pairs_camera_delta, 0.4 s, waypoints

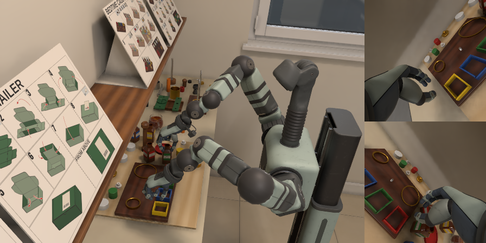R -58 106 1477, -5 86 51, -99 -9 6, 21, tips 13 23 104, 19 57 106, 5 57 105, -8 34 56. L -86 251 1259, -5 87 50, 98 13 -13, 20, tips 13 -23 104, 20 -56 105, 5 -56 105, -9 -34 55. Base. Camera 977, 6 -86 -51

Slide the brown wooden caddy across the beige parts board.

R: position x=+35 y=+64 z=+29 rotation rx=-0.3 ry=-0.9 rz=-1.0 grip=+4 thumb thumb_x=+0 thumb_y=-2 thumb_z=+0 index index_x=+0 index_y=+1 index_z=+0 middle middle_x=+0 middle_y=+1 middle_z=+0 ring ring_x=+0 ring_y=+0 ring_z=+0 | L: position x=-13 y=+25 z=+62 rotation rx=+0.3 ry=+1.3 rz=+0.7 grip=+4 thumb thumb_x=-1 thumb_y=+2 thumb_z=+0 index index_x=+0 index_y=-2 index_z=+0 middle middle_x=+0 middle_y=-2 middle_z=+1 ring ring_x=+0 ring_y=+0 ring_z=+0 | base forward=+0 left=+0 turn_left=+0.0
